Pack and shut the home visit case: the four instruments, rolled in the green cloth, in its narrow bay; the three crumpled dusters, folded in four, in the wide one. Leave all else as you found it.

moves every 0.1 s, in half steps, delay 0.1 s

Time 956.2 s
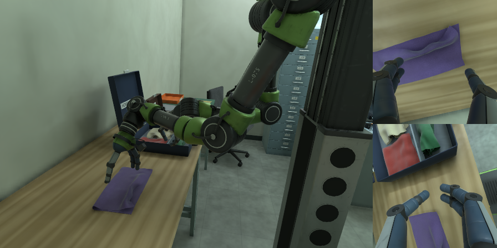C518 R485603501491590544590526465020t500481645i512518646m488518647e589561494 L447609437492600494454491412122t500571646i512431647m488431647e529554404

L499508517503482497500
L497508518503482497500
L497508518503482497500
L499508517503482497500
L499508517503482497500
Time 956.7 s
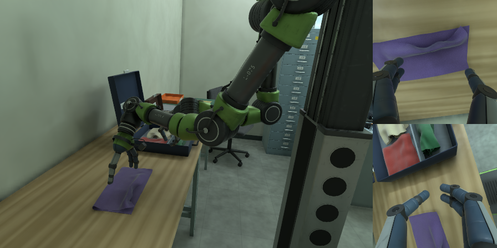C518 R485603501491590544590526465020t500481645i512518646m488518647e589561494 L447611441495600496465494406122t500571646i512431647m488431647e524551408

L499508515503484497500
L497508516503484497500
L499510515503484497500
L497508518503482497500
L499508515505484496500
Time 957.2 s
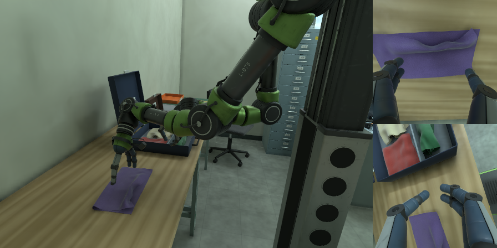C518 R485603501491590544590526465020t500481645i512518646m488518647e589561494 L446613445498600497477497403122t500571646i512431647m488431647e520548411

L499506515503486497500
L501506508504490499500
L500502506502492499500
L501500504
hold
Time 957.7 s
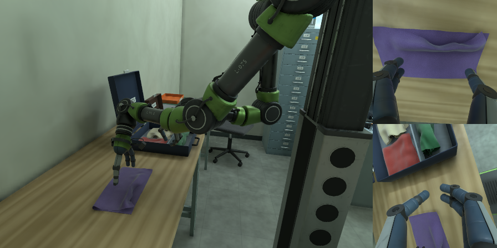C518 R485603501491590544590526465020t500481645i512518646m488518647e589561494 L446615448499600499486499401122t500571646i512431647m488431647e516545414

L502500499
hold
hold
L503498497500502500500t500492500i500507500m500507500
L503498497500506500500t500489500i500511500m500511500
L505500496500514500500t500489500i500511500m500511500
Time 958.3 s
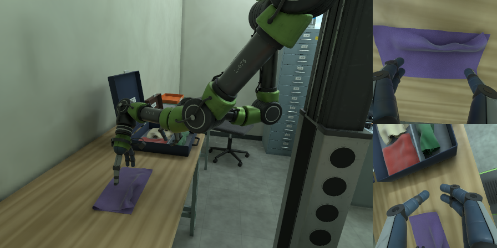C518 R485603501491590544590526465020t500481645i512518646m488518647e589561494 L446615448500600499486499401110t500564646i512437647m488437647e516545414

L505500496500520500500t500490499i500510499m500510499
L507502496500526500500t500489499i500510499m500510499
L509500495500532500500t500489500i500511500m500511500
L509502495500534500500t500488500i500512500m500512500
L511502494500536500500t500487500i500513500m500513500
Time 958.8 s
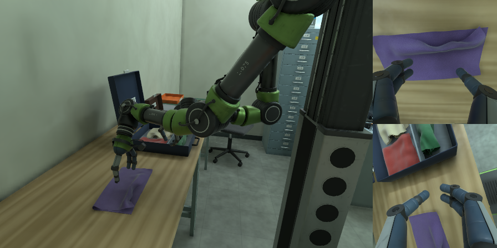C518 R485603501491590543590526465020t500481645i512518646m488518647e589561494 L446615447500600499471499404082t500550645i512451646m488451647e519547412

L509502495500534500500t500488500i500512500m500512500
L511502494500534500500t500488500i500512500m500512500
L509500495501536502500t500488500i500512500m500512500
L510502493501536502500t500488500i500512500m500512500
L508500493501536502500t500499500i500501500m500501500
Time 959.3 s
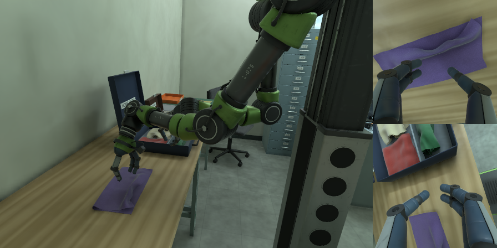C518 R485603501491590543590526465020t500481645i512518646m488518647e589561494 L448616447500600499448499414046t500532646i512468647m488468647e524551409

L508502493500534500500t500491498i500507499m500507499
L508502493500534500500t500496500i500503500m500503500
L509502495500534500500i500505500m500505500
L509502495500536500500t500498500i500502500m500502500
L509504495500536500500t500486495i500511497m500511497
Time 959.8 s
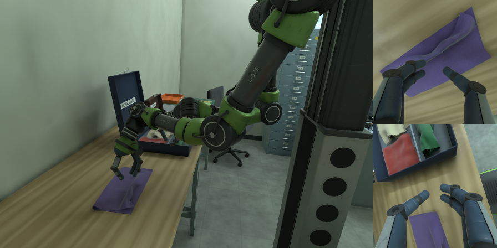C518 R485603501491590544590526465020t500481645i512518646m488518647e589561494 L449617446500600499429499430032t500524645i512475646m488475647e529554405

L509504495501536502500t500499500i500501500m500502500
L509506495503534501500t500494499i500505499m500505499
L509506495503534501500t500507503i500496502m500497502
L507506496503534501500
L507506496503536501500i500497501m500497501
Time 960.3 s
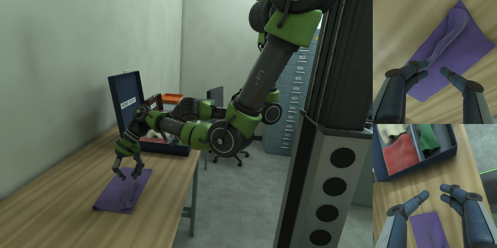C518 R485602501491590544590526465020t500481645i512518646m488518647e589561494 L451618445499600500414500449023t500520645i512479646m488479646e534556401

L507504496503536501500
L509506495503536501500
L510504497503534501500
L509506495503534501500
L507504496503534501500
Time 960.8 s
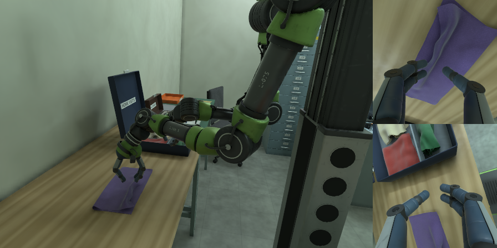C518 R485603501491590544590526465020t500481645i512518646m488518647e589561494 L452619444499600502404500472029t500524646i512477647m488477647e538558397

L507506496503534501500
L507508496500534500500
L508510498500530500500
L508512498500524500500
L506516498502516499500
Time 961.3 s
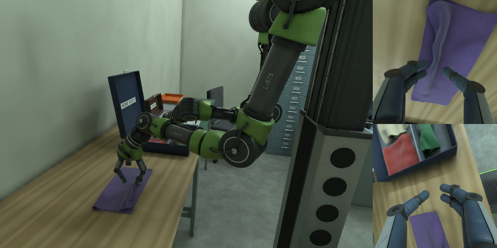C518 R485602501491590544590526465020t500481645i512518646m488518647e589561494 L453621444500600502400500495029t500524646i512477647m488477647e541559394

L504518499503512501500
L504520499
L504518499500506500500
L502514499
L502510499500502500500
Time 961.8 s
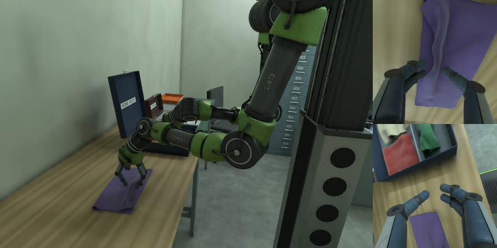C518 R485602501491590544590526465020t500481645i512518646m488518647e589561494 L454625443500600503400500502029t500524646i512477647m488477647e542560393

hold
hold
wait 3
L502500499
L502504499
L502506499498500501500
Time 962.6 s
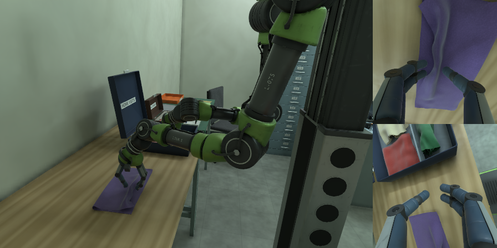C518 R485602501491590544590526465020t500481645i512518646m488518647e589561494 L454626443500600503400500503029t500524646i512477647m488477647e542560393

L500508500
L500510500
L500510500498500501500
L502510499
L502506499
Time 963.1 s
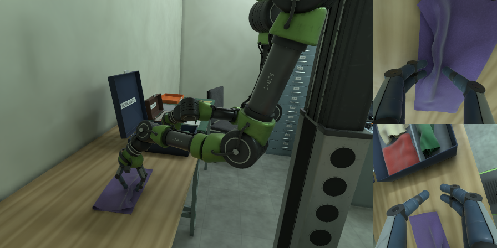C518 R485602501491590544590526465020t500481645i512518646m488518647e589561494 L454628444500600502400500503029t500524646i512477647m488477647e542559393

hold
L501502497
hold
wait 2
Lt500495500i500504500m500505500
Lt500494500i500505500
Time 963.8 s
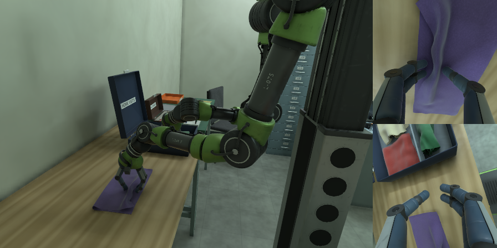C518 R485602501491590544590526465020t500481645i512518646m488518647e589561494 L454629443499600502400499503029t500524646i512477647m488477647e542559393

Li500505500m500505500
Lt500494500i500505500m500505500
Lt500494500i500505500m500505500
Lt500494500i500505500m500505500
Lt500494500i500505500m500505500
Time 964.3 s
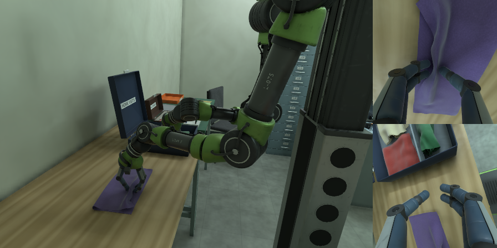C518 R485602501491590544590526465020t500481645i512518646m488518647e589561494 L454629443499600502400499503015t500516646i512483647m488484647e542559393

Lt500494500i500505500m500505500
Lt500494500i500505500m500505500
Lt500494500i500505500m500506500
Lt500494500i500506500m500506500
Lt500494500i500506500m500506500
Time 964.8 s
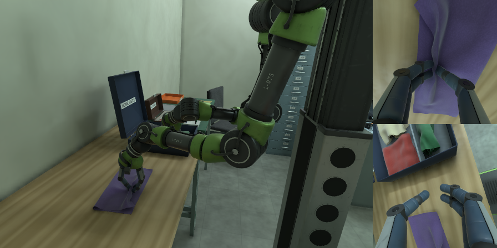C518 R485602501491590544590526465020t500481645i512518646m488518647e589561494 L454629443499600502400499503000t500507646i512490647m488490647e542559393

Lt500495499i500506499m500507499
Lt500497499i500507499m500508499
Lt500490496i500507497m500508497
Lt500478488i500516492m500516491
L502500499t500468479i500524486m500524485
Lt500466476i500527484m500527484
Li500526485
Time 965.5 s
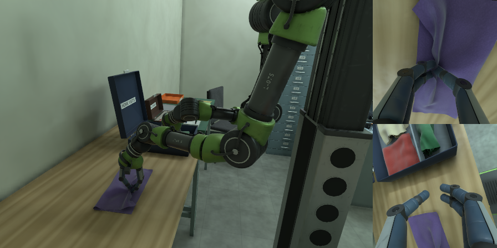C518 R485603501491590544590526465020t500481645i512518646m488518647e589561494 L454629443499600502400499503000t500504646i512494647m488494647e542559393

hold
Lt500468478
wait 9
L502498499
L502494499499500498500
L502490499
L502486499499500496500
L504482499
L504478499501500496500
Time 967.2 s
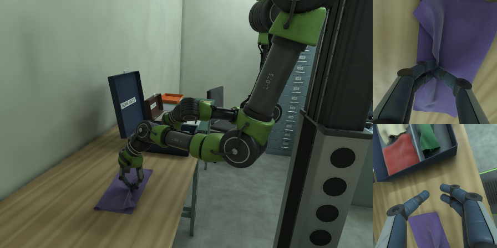C518 R485602501491590544590526465020t500481645i512518646m488518647e589561494 L454628443501600501400501502000t500504646i512494647m488494647e541559393

L504476499501500496500
L504476499500500494500
L502474499
L502474499498500494500
L504476499
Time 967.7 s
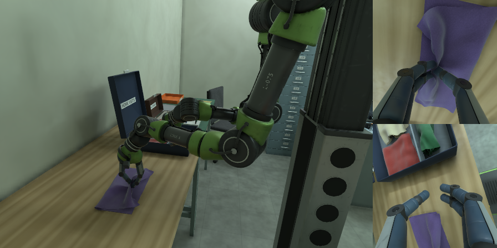C518 R485602501491590544590526465020t500481645i512518646m488518647e589561494 L454623443504600501400504503000t500504646i512494647m488494647e541559394

L504480499501500496500
L504484499
L502490499501500497500
L502494499499500498500
hold
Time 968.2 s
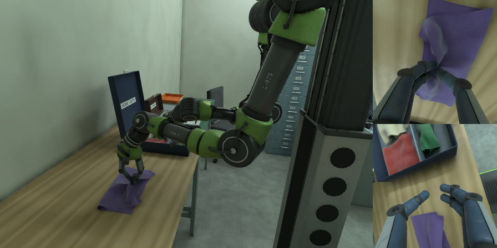C518 R485602501491590544590526465020t500481645i512518646m488518647e589561494 L455620443506600502400506503000t500504646i512494647m488494647e540559394

hold
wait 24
L499498498
L496498499
L491500499
L489500499
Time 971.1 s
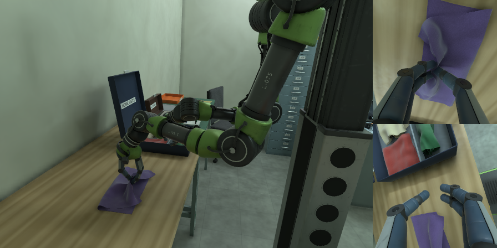C518 R485602501491590544590526465020t500481645i512518646m488518647e589561494 L454619443507600501400507502000t500504646i512494647m488494647e540559394

L487500500
L487498500
L489498499
L494500500
L496500499
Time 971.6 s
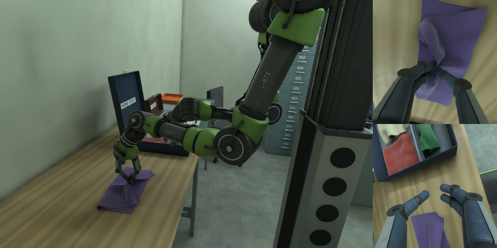C518 R485603501491590544590526465020t500481645i512518646m488518647e589561494 L451620443507600501400507502000t500504646i512494647m488494647e538558395

hold
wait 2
Lt500469479i500525486
Lt500480486i500515491m500516491
Lt500503496i500496497m500496497
Lt500519499i500483499m500483499
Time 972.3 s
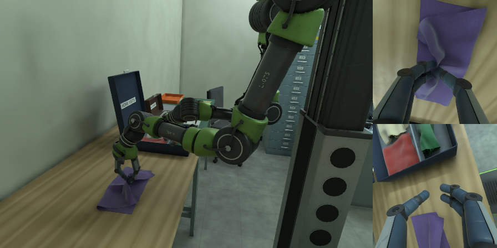C518 R485602501491590544590526465020t500481645i512518646m488518647e589561494 L451620443507600501400507502000t500504646i512494647m488494647e537558395

Lt500523500i500480500m500480500
Lt500521501i500482501m500482501
Lt500510501i500492501m500491501
Lt500502500m500498500
hold
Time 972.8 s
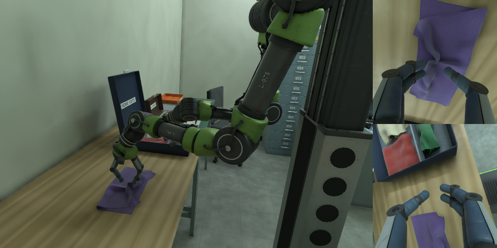C518 R485602501491590544590526465020t500481645i512518646m488518647e589561494 L451620443507600501400507503034t500526645i512475647m488475646e537558395

Lt500499500m500501500
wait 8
L501496497
L501492496501498502500
L500486494501494504500
L499482490502492506500
L500476487502488506500
L500474485502488508500
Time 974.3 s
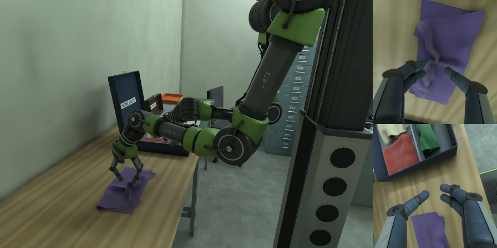C518 R485603501491590544590526465020t500481645i512518646m488518647e589561494 L450618443505600502400505500034t500526645i512475647m488475646e538558395

L500472485501488508500
L498476486501488508500
L499480490
L500486494501494504500
L501492496
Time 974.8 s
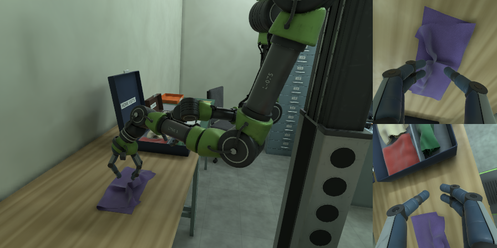C518 R485602501491590544590526465020t500481645i512518646m488518647e589561494 L450613440500600503400500492034t500526645i512475647m488475646e540559393

hold
hold
hold
R497500497497498499500 L501498496t500496500i500505500m500505500
R489502493496496499500 L498500494
R473504488491494499500 L494500489t500496500i500505500
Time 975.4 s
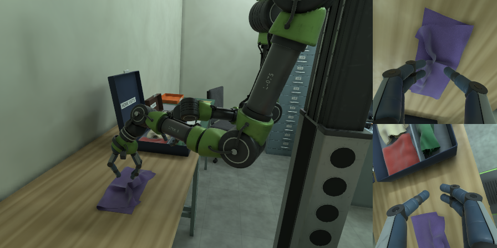C518 R485603501491590543590526465020t500481645i512518646m488518647e589561494 L450612440499600503400500491033t500526645i512475647m488476646e541559393

R459506482489492497500 L489502485498502501500t500496500i500504500m500504500
R444510476484490497500 L485500480497504499500t500497499i500503499m500502499
R435512472482488495500 L482502476497506499500t500488496i500509497m500509497
R430514470480486496500 L479502475t500498499i500502499m500502499
R427514469478486497500 L479504475500506500500t500491497i500507498m500507498
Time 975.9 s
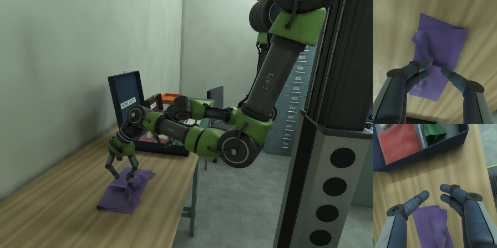C518 R476604497491593535592521468020t500481645i512518646m488518647e581562491 L447613437500600502400500493019t500519644i512482646m488482646e539559393

R430516470478486497500 L479504475500506500500t500502501i500499501m500499501
R430518470477486495500 L482506476500506500500t500495499i500504499m500504499
R431524469479486494500 L482508476500506500500t500506503i500496502m500496502
R431528469479488492500 L482512476498506501500
R433532469481488491500 L480516477499506498500
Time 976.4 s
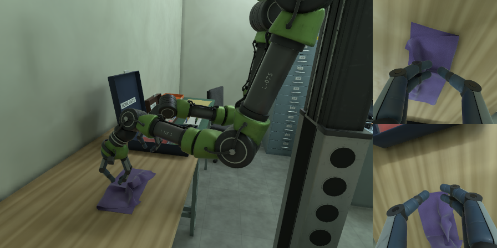C518 R461608491492598520596513474020t500481645i512518646m488518647e568561489 L443614432500600502400500497010t500513643i512487645m488486645e538559392

R433534469481488491500 L480518477499506498500
R435536468481488491500 L480520477499506498500
R437538467481488491500 L481520479500506500500i500499500
R443536472481490493500 L483518480500506500500
R450534476483492493500 L486520483
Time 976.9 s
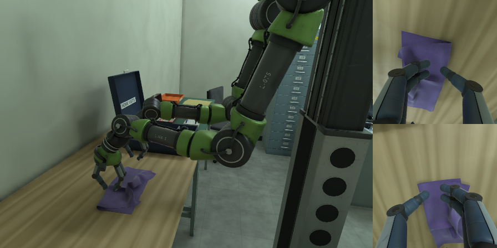C518 R448616484498600506598503481020t500481645i512518646m488518647e552558487 L438618427502600501400502501019t500519645i512483646m488483646e535558392

R465530482488494495500 L489520487
R477526486492496496500 L495522491500502500500
R489524493 L499520496
R497522497 L501522497
R502522499 L502520499
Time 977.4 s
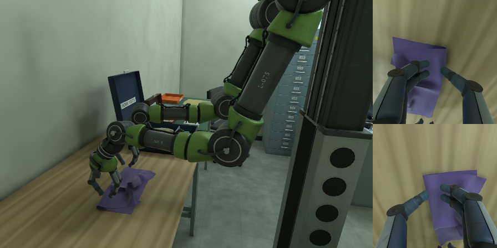C518 R440623480502600498599498486020t500481645i512518646m488518647e542555487 L436623425502600501400502503019t500519645i512482646m488483646e533557392

R502518499 L502518499
R502514499 L502512499
R502508499 L500508500
L502504499
hold
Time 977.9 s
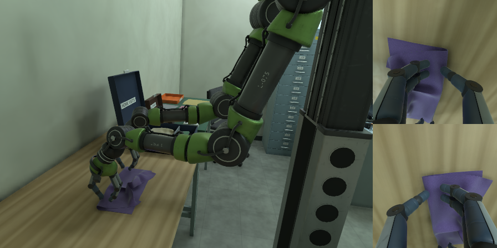C518 R440626480502600498599498486020t500481645i512518646m488518647e541554487 L436626425502600502400502504019t500519645i512482646m488483646e532557392

hold
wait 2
R502500499 L502500499
R502502499 L502502499
R502504499 L502504499
R503506501 L502506499
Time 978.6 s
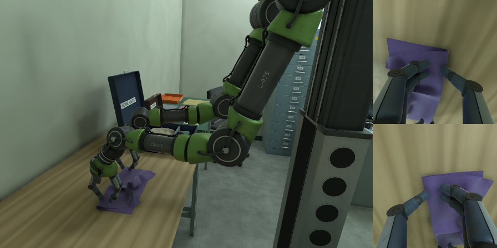C518 R440627480502600498599498486020t500481645i512518646m488518647e541554487 L436627424502600502400502504019t500519645i512482646m488483646e532557392

R501508502 L503508501
R501510502 L501510502
R500508500 L501508502
R502506499 L502506499
L502502499
